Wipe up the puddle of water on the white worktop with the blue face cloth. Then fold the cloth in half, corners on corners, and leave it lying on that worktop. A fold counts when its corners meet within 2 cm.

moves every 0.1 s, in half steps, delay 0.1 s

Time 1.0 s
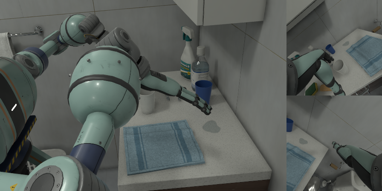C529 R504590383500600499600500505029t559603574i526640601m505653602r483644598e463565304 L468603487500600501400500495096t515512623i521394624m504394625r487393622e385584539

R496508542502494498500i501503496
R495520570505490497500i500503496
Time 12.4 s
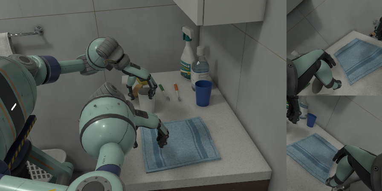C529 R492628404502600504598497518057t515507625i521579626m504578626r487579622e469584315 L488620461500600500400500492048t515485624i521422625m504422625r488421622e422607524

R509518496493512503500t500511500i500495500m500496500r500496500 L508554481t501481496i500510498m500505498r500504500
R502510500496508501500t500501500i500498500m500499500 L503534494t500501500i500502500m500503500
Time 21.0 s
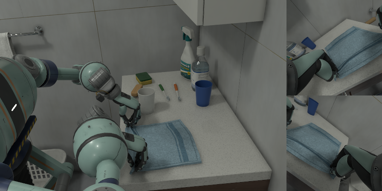C529 R480646402500600500599500511000t515536625i521551626m506549625r487547622e469595318 L474645456494600499401494488000t517463625i521448626m509448626r488453622e413619524

hold
hold
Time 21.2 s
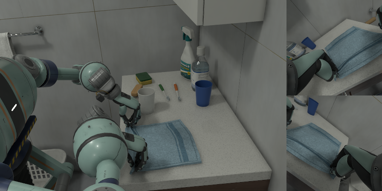C529 R480646402500600500599500511000t515536625i521551626m506549625r487547622e469595318 L474645456494600499401494488000t517463625i521448626m509448626r488453622e413619524

hold
hold
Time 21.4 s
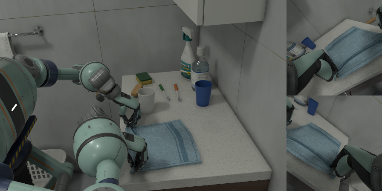C529 R480646402500600500599500511000t515536625i521551626m506549625r487547622e469595318 L474645456494600499401494488000t517463625i521448626m509448626r488453622e413619524

R502482502500498500500 L502484500
R510464502 L508466502
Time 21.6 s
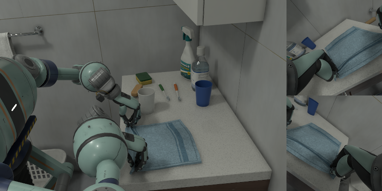C529 R480646402500600500599500511000t515536625i521551626m506550625r487547622e469595318 L474645456494600499401493488000t517463625i521448626m509448626r488453622e413619524

R526448505 L522450504500498498500e537484489
R540442506500498500500 L533442506501498496500
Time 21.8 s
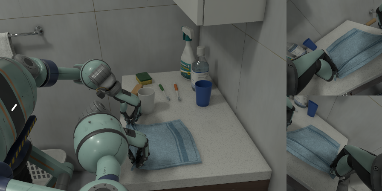C529 R482641402500600500599500512000t515536625i521551626m506549625r487547622e469592318 L475641457494600499401494488000t517463625i521448626m509448626r488453622e414618524

R553446508 L548444507
R561456510500498500500e501488504 L555454509500498498500
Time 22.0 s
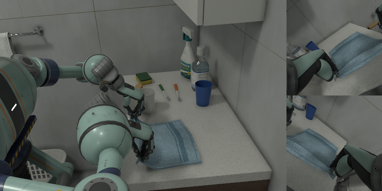C529 R487635403500600500599500513000t515536625i521551626m506549625r487547622e470588318 L480634457495600499401495488000t517463624i521448626m509448626r488453622e418616523

R569472511e502494509 L564470508501498496500
R573486512500498500500e502500509 L567486511501498496500
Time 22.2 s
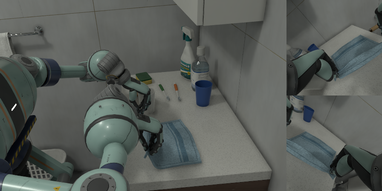C529 R494631404500600500599500513000t515536625i521551626m506549625r487547622e470586318 L486630458496600499401496487000t517463624i521448626m509448626r488453622e422614521

R573502510 L569504511501498496500
R571516512500498498500 L567516511
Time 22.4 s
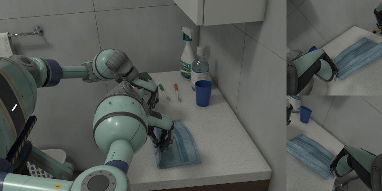C529 R503630406499600500599501514000t515536625i521551626m506549625r487547622e470585319 L494629460497600499401497486000t517463624i521448626m509448626r488453622e426614519

R565536511500498498500 L560536507499498496500
R557546509500498498500 L551546508
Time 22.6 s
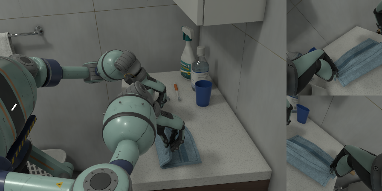C529 R510633407500600500599501514000t515536625i521551626m506549625r487547622e470586321 L502632461498600499401498486000t517463624i521448626m509448626r488453622e428615517

R544552506500498498500 L538552505501498496500
R530552504 L526550505501498496500
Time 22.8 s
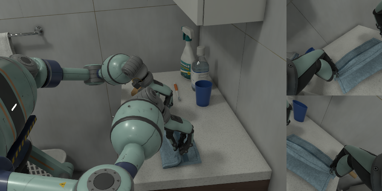C529 R517638408500600499599501515000t515536625i521551626m506549625r487547622e471588323 L507637461498600499401498485000t517463624i521448626m509448626r488453622e428617516

R518540501 L514538503501498496500
R506528501 L504526501
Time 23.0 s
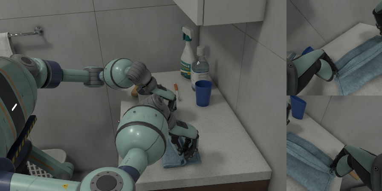C529 R520644408500600499599500516000t515536625i521551626m506549625r487547622e471591324 L510643462499600499401499484000t517463624i521448626m509448626r488453622e428619515

R500512502 L500510500
R498504502500498500500 L498504500
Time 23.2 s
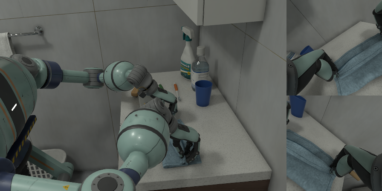C529 R521646408500600500599500516000t515536625i521551626m506550625r487547622e471592324 L510645462500600500401500484000t517463624i521448626m509448626r488453622e427620515

hold
R496500499
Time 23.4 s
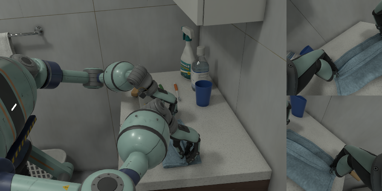C529 R521646408500600500599500516000t515536625i521551626m506549625r487547622e471593324 L510645462500600500401500484000t517463624i521448626m509448626r488453622e427620515

hold
hold
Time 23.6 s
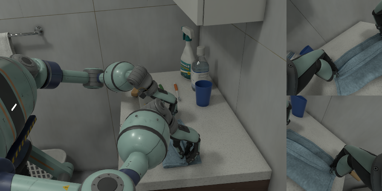C529 R521646408500600500599500516000t515536625i521551626m506549625r487547622e471593324 L510645462500600500401500484000t517463624i521448626m509448626r488453622e427620515

hold
hold
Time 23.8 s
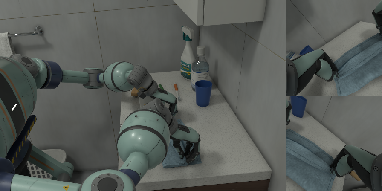C529 R521646408500600500599500516000t515536625i521551626m506549625r487547622e471593324 L510645462500600500401500484000t517463624i521448626m509448626r488453622e427620515

R498500498
hold
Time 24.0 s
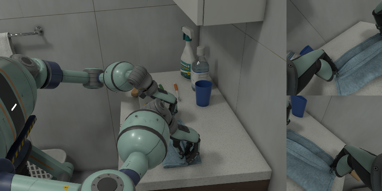C529 R521646408500600500599500516000t515536625i521551626m506549625r487547622e471593324 L510645462500600500401500484000t517463624i521448626m509448626r488453622e427620515

hold
hold
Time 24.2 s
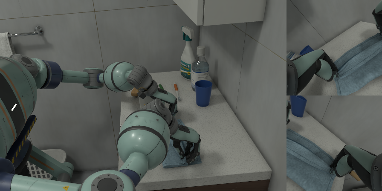C529 R521646408500600500599500516000t515536625i521551626m506549625r487547622e470593324 L510645462500600500401500484000t517463624i521448626m509448626r488453622e427620515

Rt505540479i497477489m499492495r500502500 Lt503462479i498521489m496512493r500497500
Rt502519491i499496497m499505499r500508500 Lt501483492i500502498m496500498r500492500
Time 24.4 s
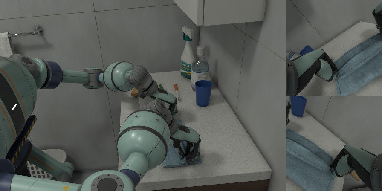C529 R521646408500600500599500516000t515536625i521551626m506550625r487547622e470593324 L510645462500600500401500484000t517463624i521448626m508448626r488453622e427620515

Rt500493499i500516500m499520501r498524500 Lt499509499i500482501m498485500r499476501
Rt500482500i499519499m500524501r499525500 Lt498520501i500475501m501479501r499475500
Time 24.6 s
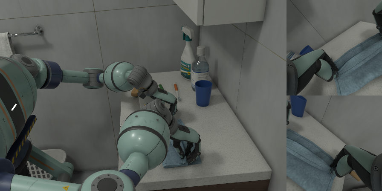C529 R521646408500600500599500516001t515537624i521553626m504553624r487552622e470593324 L510645462500600500401500484000t517460623i521445626m504447625r487448622e427620515

Rt500477501i500524499m500521501r501517500 Lt498527502i499479499m500481500r500482499
Rt500486501i500514500m500509500r502508499 Lt499515501i500491499m500489500r501492499
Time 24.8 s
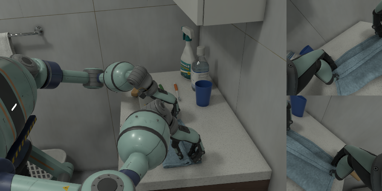C529 R521646408500600499599500516027t515526624i521567625m504571625r486571622e470593324 L510645462500600500401500484028t515473624i521428627m504432625r487429622e427620515

Rt500496500i500505500m500502500 Lt500504500i500499499
hold
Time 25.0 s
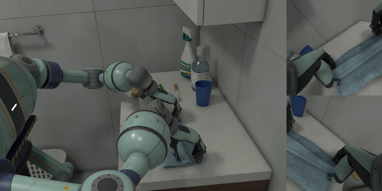C529 R521646408500600499599500516044t515517625i521576625m504576625r488575622e470593324 L510645462500600500401500484043t515483624i521423626m504426625r487425621e427620515

Rt500501500r500501500 Li500501500
Li500501500
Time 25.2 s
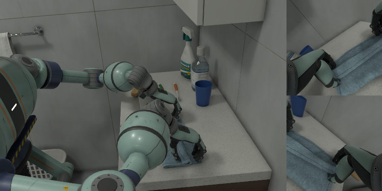C529 R521646408500600500599500516043t515518624i521576625m504576625r488575621e470593324 L510645462500600500401500484043t515482624i521424625m504425625r488425621e427620515

R504498503 L504498501
R516500503 L518500503
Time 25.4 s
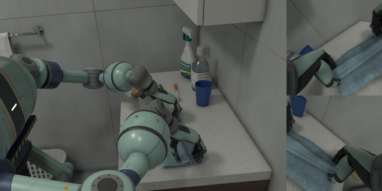C529 R521646408500600500599500516042t515518625i521576625m504576625r488576621e470593324 L510645462500600500401500484042t515482625i521424625m504425625r488425621e427620515

R527502505 L530502504
R536504505 L536502505
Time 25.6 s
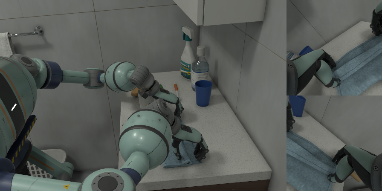C529 R523647409500600499599500516042t515518625i521576625m504576625r488576621e471593325 L513646463500600500401500484042t515482625i521425625m504425625r488425621e428620514

R538502505 L540502506
R537500507 L539500508
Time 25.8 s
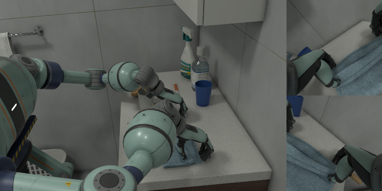C529 R528647409500600499599500516042t515518625i521576625m504576625r488576621e471593327 L517646463500600500401500484042t515482625i521425625m504425625r488425621e430620512

R537498507 L538498505
R537496507 L538496505
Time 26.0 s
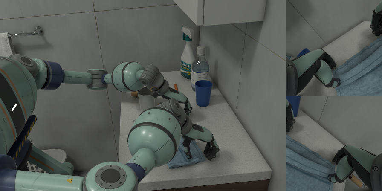C529 R532647410500600499599501516043t515518625i521576625m504576625r488576621e471593329 L522646464500600500401500484042t515482625i521425625m504425625r488425621e432620510

R532484504 L531484506
R522464502 L522464504
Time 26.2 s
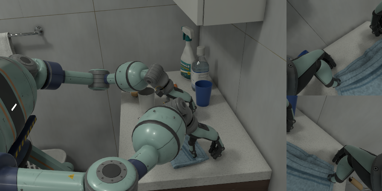C529 R536647411500600499599501516043t515518625i521576625m504576625r488576621e472592332 L526646464500600500401500484042t515482625i521425625m504425625r488425621e435620509

R508442502t500497500i500503500m500504500r500504500 L510440502t500503500i500497500m500497500r500496500e529472487
R494424499t500493500i500507500m500507500r500507500 L494426499t500507500i500493500m500493500r500493500e528466491
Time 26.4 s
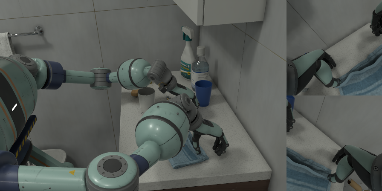C529 R539643411500600500599500516043t515518625i521576625m504576625r488576621e472591334 L529641465500600500401500484042t515482625i521425625m504424625r488425622e437618507

R476416495t500490500i500510500m500510500r500510500 L476416497t500510500i500490500m500490500r500490500
R456412494t500489500i500511500m500510500r500510500 L456412494t500511500i500489500m500489500r500489500
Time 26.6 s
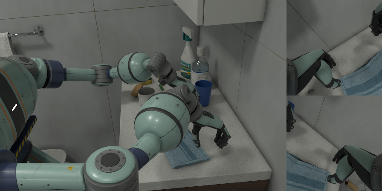C529 R538634411500600500599500516052t515514625i521580625m504581625r488581621e472587333 L528633465500600500401500484052t515486625i521420626m504420625r488419622e439614508

R439420490i500507500r500507500 L441418491
R427432488 L429432490
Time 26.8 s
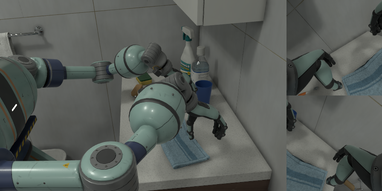C529 R533625410500600500599500516066t515507625i521587625m504587625r488588621e472582331 L523624464501600500401501484065t515493625i521413626m504413625r488412622e439611509

R439454490 L439454490
R468480496 L466478496
